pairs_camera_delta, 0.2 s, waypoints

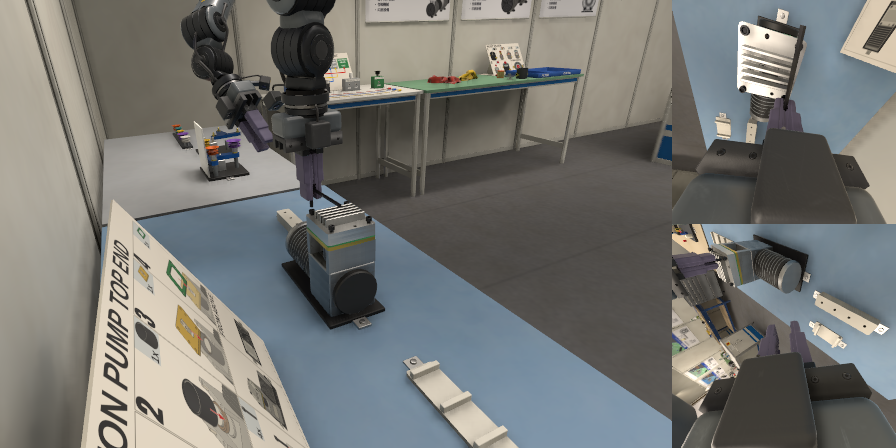R -152 -173 888, 55 82 -14, -50 46 73, 20. L -40 -54 679, 3 91 42, -87 23 -44, 4. Base. Camera 434, -3 -91 -42

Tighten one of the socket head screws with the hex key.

R: position x=+0 y=+0 z=+0 | L: position x=-1 y=+0 z=+0 rotation rx=-0.9 ry=-25.8 rz=-11.8 grip=-4 | base forward=+0 left=+0 turn_left=+0.0
